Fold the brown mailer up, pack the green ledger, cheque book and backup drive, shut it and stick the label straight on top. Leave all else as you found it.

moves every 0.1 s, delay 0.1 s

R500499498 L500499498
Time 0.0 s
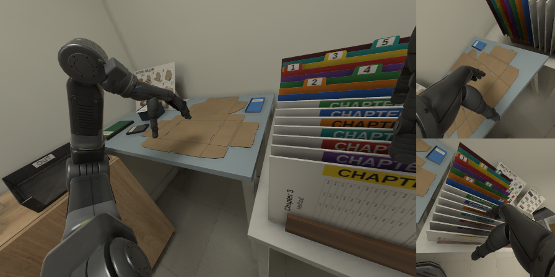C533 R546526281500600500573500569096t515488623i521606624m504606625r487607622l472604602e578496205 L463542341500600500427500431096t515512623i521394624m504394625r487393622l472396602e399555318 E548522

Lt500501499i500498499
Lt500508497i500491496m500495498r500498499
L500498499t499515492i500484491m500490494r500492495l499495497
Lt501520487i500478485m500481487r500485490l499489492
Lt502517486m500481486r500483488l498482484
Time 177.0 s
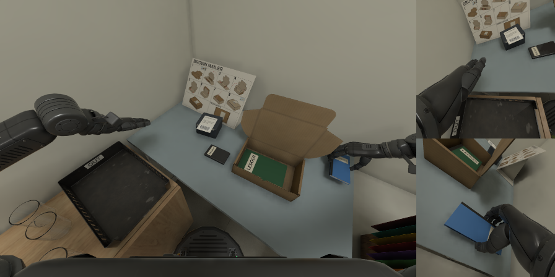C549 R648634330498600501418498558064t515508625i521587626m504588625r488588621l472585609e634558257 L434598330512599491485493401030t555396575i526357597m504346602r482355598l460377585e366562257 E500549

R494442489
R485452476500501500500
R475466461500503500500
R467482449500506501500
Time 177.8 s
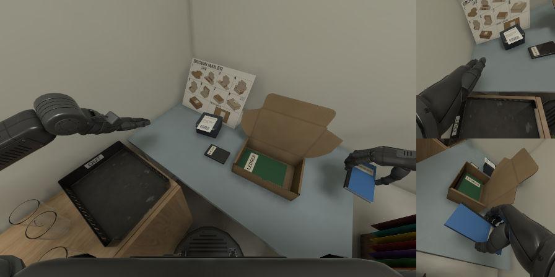C549 R628607301499600502430498571064t515508625i521587626m504588625r488588621l472585609e635552214 L434598330513599492485494401030t555396575i526357597m504346602r482355598l460377585e366562257 E500549

R450503470499531501500
R466501484500521501500
hold
hold
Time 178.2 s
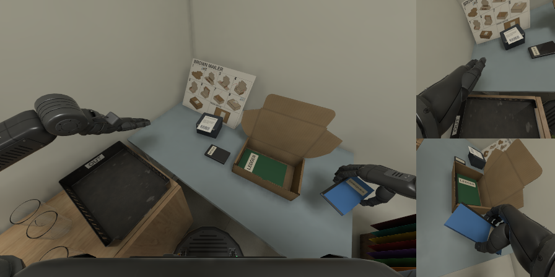C549 R612608291500600502457498590064t515508625i521587626m504588625r488588621l472585609e627546194 L434598330513599492485494401030t555396575i526357597m504346602r482355598l460377585e367562258 E500549

R501500502
hold
R499499501
R498499503 B500500498
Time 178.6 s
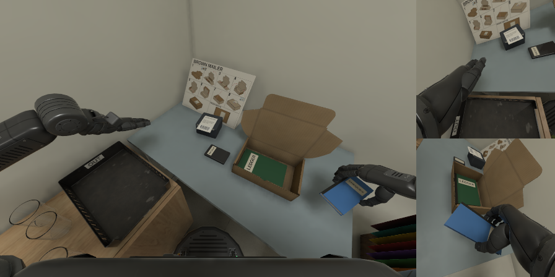C549 R612608290499600502457498590064t515508625i521587626m504588625r488588621l472585609e626546193 L434598330512599492485493401030t555396575i526357597m504346602r482355598l460377585e366562257 E500549

R497499506500499500500 B499500496
R497499508 B498500494
R497499509500498500500 B498500493
R497499509500498500500 B498500491
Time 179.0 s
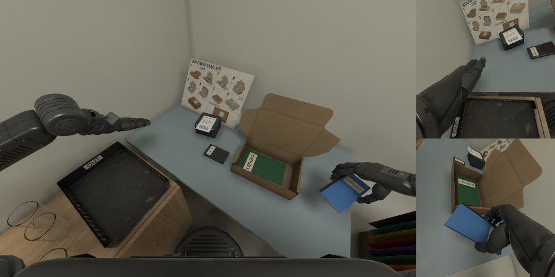C549 R611608293499600502456498590064t515508625i521587626m504588625r488588621l472585609e628546196 L434598330513599492485494401030t555396575i526357597m504346602r482355598l460377585e366562257 E500549

R495499511500498500500 B497500490
R495499514500498500500 B497501488
R494499515500497500500 B497501487
R493500516500497500500 B496501485
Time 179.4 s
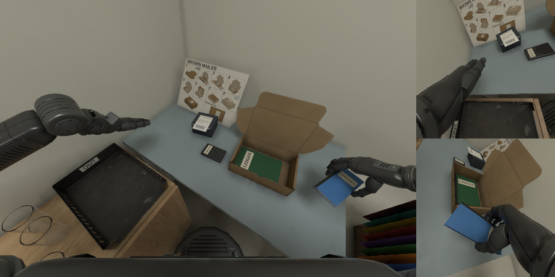C549 R609608297499600502453498588064t515508625i521587626m504588625r488588621l472585609e630546201 L434598330512599492485494401030t555396575i526357597m504346602r482355598l460377585e366562257 E500549

R491500517500497500500e508505518 B496500484
R491499518500497500500e508506519 B496500483
R492498520500496500500 B496500482
R490500520500496500500 B495501481
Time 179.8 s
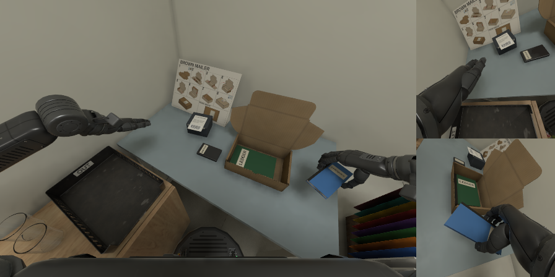C549 R606609304499600502449498586064t515508625i521587626m504588625r488588621l472585609e634549209 L434599330512599492485494401030t555396575i526357597m504346602r482355598l460377585e366562257 E500549

R489499521500496500500 B495501480
R488499521500496500500 B494501478
R487499522500495500500 B494501477
R487499522501495500500 B494501477
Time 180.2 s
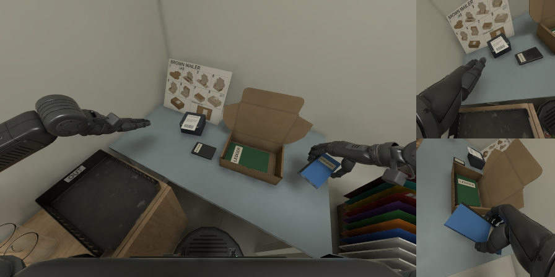C549 R601609313499600501444498583064t515508625i521587626m504588625r488588621l472585609e637550220 L434599330512599492485493401030t555396575i526357597m504346602r482355598l460377585e366562256 E500549

R486499523501495500500 B494500477
R485499524500495500500 B494500476
R484499524500495500500 B494501475
R484499523500495500500 B494501475
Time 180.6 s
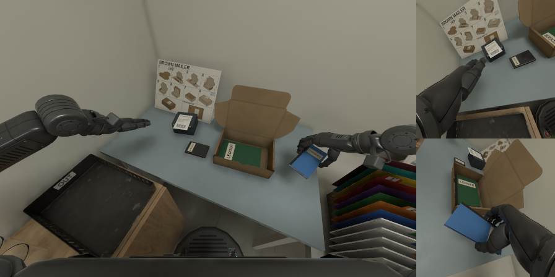C549 R595609323498600501438498578064t515508625i521587626m504588625r488588621l472585609e638551232 L434598330512599492485494401030t555396575i526357597m504347602r482355598l460377585e366562256 E500549

R483498523501495500500 B494501475
R483498523501495500500 B494501475
R483499522500495500500 B494501475
R482499521500495500500 B493501475
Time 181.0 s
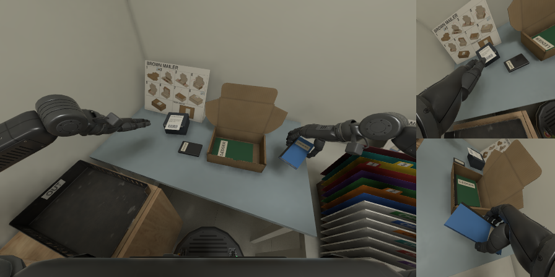C549 R588609332498600502432498573064t515508625i521587626m504588625r488588621l472585609e638553245 L434599330512599492485493401030t555396575i526357597m504346602r482355598l460377585e366562256 E500549

R482499521500495500500 B493501475
R482499520501495500500 B494500476
R482499520501495500500 B494500477
R482499520500496500500 B494501477
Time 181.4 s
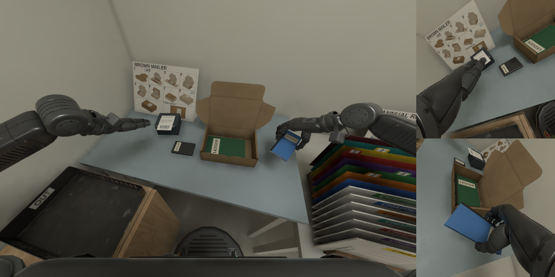C549 R581609341498600502427497568064t515508625i521587626m504588625r488588621l472585609e635554257 L434599330513599492485494401030t555396575i526357597m504346602r482355598l460377585e366562256 E500549

R482499518500496500500 B494501477
R482498517500495500500 B495501477
R483498516500495500500 B495501479
R484499515500496500500 B495501480
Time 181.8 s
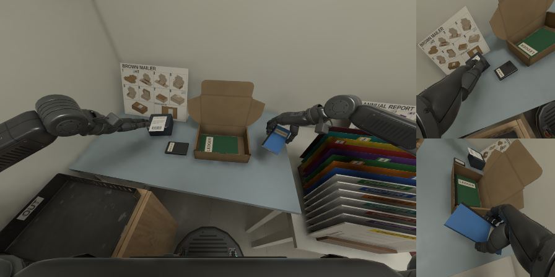C549 R574609349498600501422498563064t515508625i521587626m504588625r488588621l472585609e632556267 L434599330512599492485493401030t555396575i526357597m504346602r482355598l460377585e366562256 E500549

R484499513501497500500 B495500481
R485499512501497500500 B496500482
R486499512500497500500e491498517 B496500483
R487499511500496500500 B496501484
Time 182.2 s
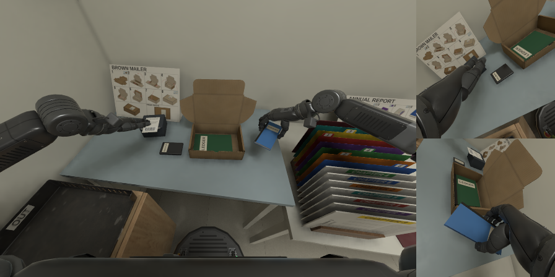C549 R567609354498600501419498559064t515508625i521587626m504588625r488588621l472585609e628557275 L434599330512599492485493401030t555396575i526357597m504347602r482355598l460377585e366562256 E500549

R488498510 B496501486
R489498508500498500500 B497500488
R490499506500498500500 B497500489
R492499506500498500500 B497500490
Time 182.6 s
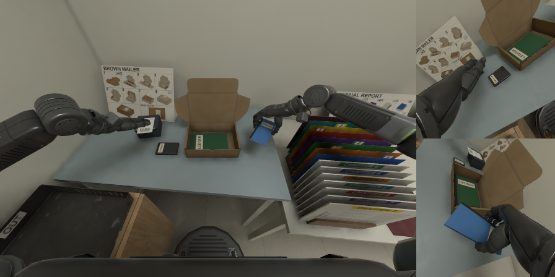C549 R562608359498600501417498556064t515508625i521587626m504588625r488588621l472585609e624556281 L434598330513599492485493401030t555396575i526357597m504346602r482355598l460377585e367562256 E500549

R493499505500498500500 B498500491
R494498504 B499500493
R496499502501499500500 B499501495
R497499501 B499500497
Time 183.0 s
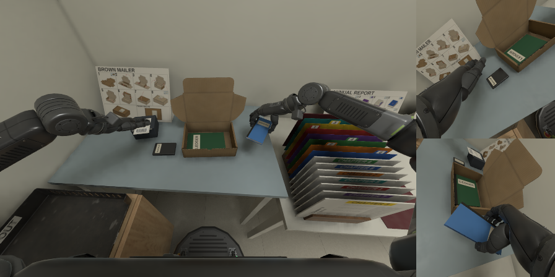C549 R559608361498600501416498554064t515508625i521587626m504588625r488588621l472585609e622556284 L434598330513599492485493401030t555396575i526357597m504346602r482355598l460377585e366562257 E500549

R498499500500499500500
hold
hold
hold
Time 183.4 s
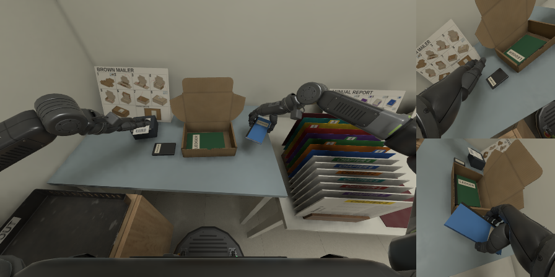C549 R558608361498600501415498553064t515508625i521587626m504588625r488588621l472585609e621557284 L434598330513599491485493401030t555396575i526357597m504346602r482355598l460377585e367562257 E500549

hold
R485502497500512500500
R470504495500524500500
R462505493500529500500
R462505493500529500500e489505513
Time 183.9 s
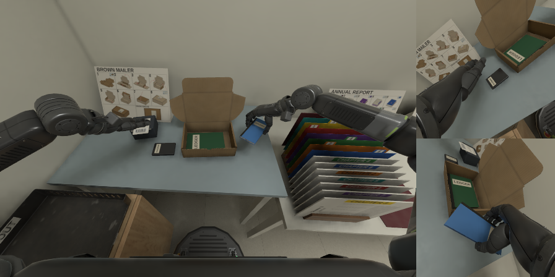C549 R553610360499600501425498566064t515508625i521587626m504588625r488588621l472585609e621556285 L434598330513599491485493401030t555396575i526357597m504346602r482355598l460377585e366562257 E500549

R461506493500530500500e483518518
R461506494500531500500e475521524
R457505497501530501500e465516531
R453503506501522501500t500529495m500492498r501497500
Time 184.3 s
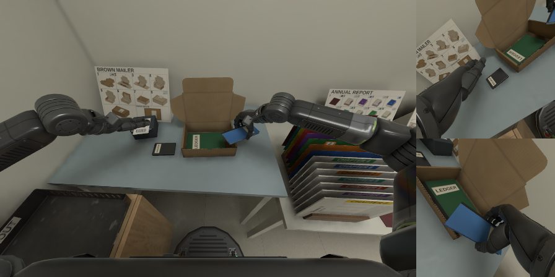C549 R537613358500600501459499591064t515508625i521587626m504588625r488588621l472585609e614561293 L434598330513599491485493401030t555396575i526357597m504347602r482355598l460377585e367562257 E500549

R451504513501515500500
R450504516500511500500
R452505515500510500500
R454506514500510500500e447504522
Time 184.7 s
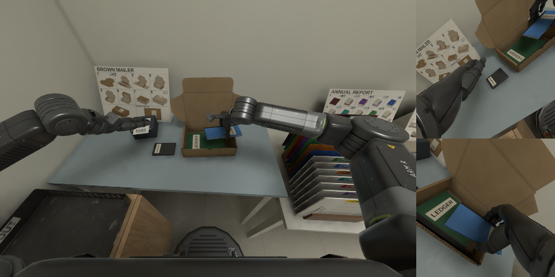C549 R517615362499600502484498599064t514509625i521588626m504589625r488588621l472585609e595565306 L434598330513599491485493401030t555396575i526357597m504346602r482355598l460377585e367562257 E500549

R463513511501508500500e455505515
R481526505501504500500t501527496i500484499m500492499r500497500
R496538501
R503538499t501526496
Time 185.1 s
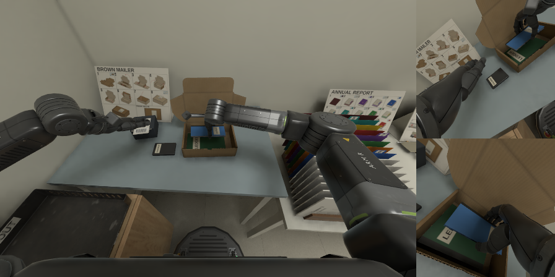C549 R501622367500600502495498600064t514509625i521588626m504589625r488588621l472585609e577568312 L434598330513599492485493401030t555396575i526357597m504346602r482355598l460377585e368562256 E500549

R502531499
R501524499t502525497i499485499m500493499
R501517499t501515499i500491500m500496500r500498500
R501507499t500503500i500498500m500499500r500499500e499501500
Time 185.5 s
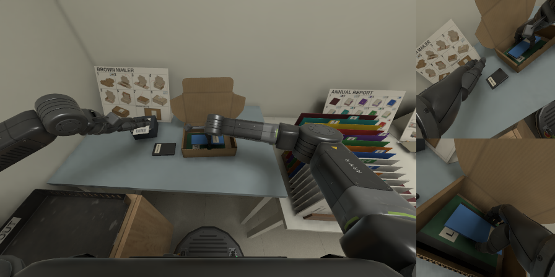C549 R501636367500600502495498600065t514508624i521587626m504589625r488588621l472585609e575576310 L434598330513599491485493401030t555396575i526357597m504346602r482355598l460377585e367562257 E500549

Rt499499500i500501500m500501500r500501500l500501500
R501499499t500499500i500501500m500502500r500502500l500502500
Rt500499500i500502500m500502500r500503500l501500500
Rt500499500i500503500m500503500r500503500l500502500
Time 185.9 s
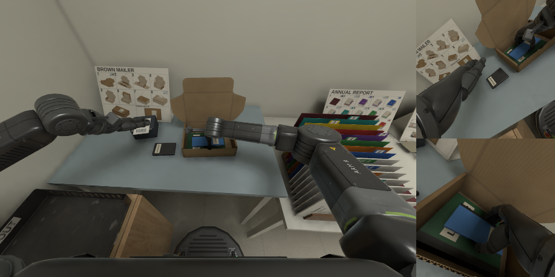C549 R501638367500600502495498600069t514506624i521589626m504590625r488589621l472587609e575576310 L434598330513599491485493401030t555396575i526357597m504346602r482355598l460377585e367562257 E500549

Rt500493500i500505500m500504500r500504500l500505499
Rm500502500
Rt500496500i500501500l500505498
Ri500499500
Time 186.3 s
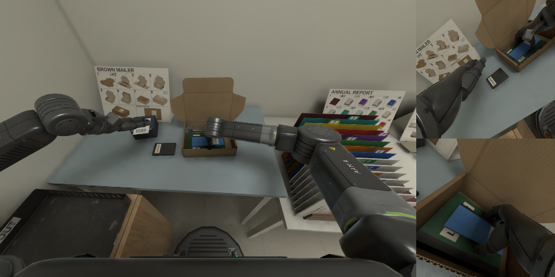C549 R501638367500600502495498600078t515501625i521594626m504593625r488593621l472591609e575576310 L434598330513599491485493401030t555396575i526357597m504346602r482355598l460377585e367562257 E500549

Rt500496500i500503500m500504501r500505500l500506497
hold
Rt501497500m500503500
hold
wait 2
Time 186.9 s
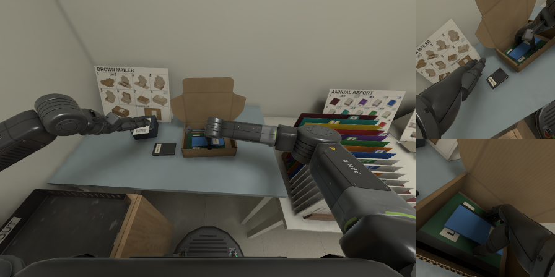C549 R501638367500600502495498600086t515496625i521597626m504597625r488598621l473594607e575577310 L434598330513599491485493401030t555396575i526357597m504346602r482355598l460377585e367562257 E500549

hold
hold
R502499498
hold
R502499498
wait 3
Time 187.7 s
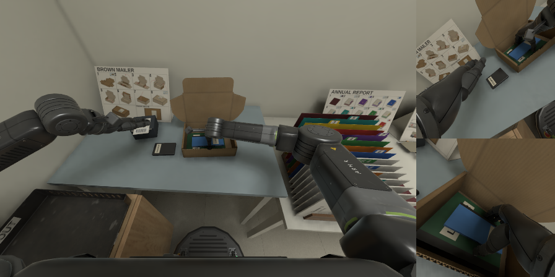C549 R502638367500600502495498600086t515496625i521597626m504597625r488598621l473594607e576577310 L434598330513599491485493401030t555396575i526357597m504346602r482355598l460377585e367562257 E500549

Lt507504502i500503503m500501501
Lt521526516i498513513m500510509r501504504l500501501
Lt518555534i496522520m500526518r502512511l503504505
Lt490581545i495528521m500533517r504524518l506508509
Lt445591534i496526515m500530511r504530518l509514514
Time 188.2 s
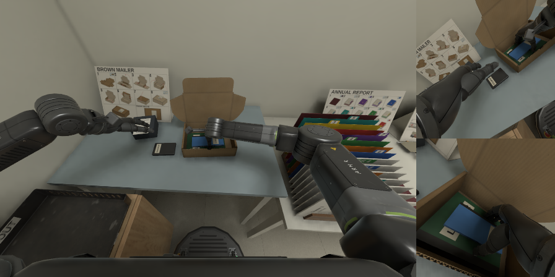C549 R502638367500600502495498600086t515496625i521597626m504597625r488598621l473594607e576577310 L434598330513599491485493401048t576431598i524372612m504364616r484363606l462379588e367562257 E500549

Lt442566517m500521506r503519510l508512510
Lt464534502m500513504r501514506l505507506
Lt486513497m500507502r501507502
R501498499 Lt494505498l501502502
